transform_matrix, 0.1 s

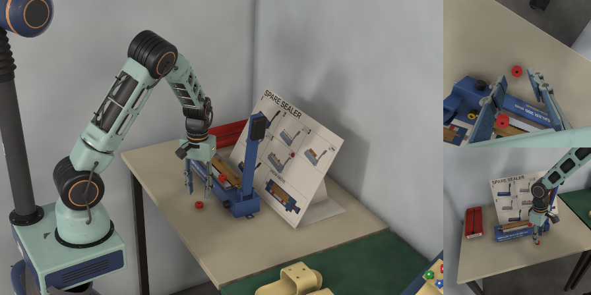R 439 148 868, 0 0 -100, -65 76 0, 45. Camera -348 -1347 1979, 44 75 -50, 87 -50 0
matrix: -0.761 -0.649 0.004 0.439 -0.649 0.761 0.004 0.148 -0.006 0.001 -1.000 0.868; gripper: 0.045

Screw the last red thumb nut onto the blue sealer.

matrix: -0.762 -0.648 0.006 0.439 -0.648 0.762 0.005 0.148 -0.008 0.000 -1.000 0.841
